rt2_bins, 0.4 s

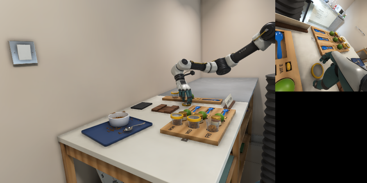R 411 -449 29, 0 0 -100, 26 97 0, 68, tips 15 5 124, 23 88 125, 6 88 125, -10 40 66, -22 39 60. Base. Camera 1100 432 316, -37 -91 -18, -92 39 -7

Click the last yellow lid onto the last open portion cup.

0 128 130 116 128 128 128 93 128 132 128 128 124 128 128 124 128 128 128 128 128 128 128 128 128 128
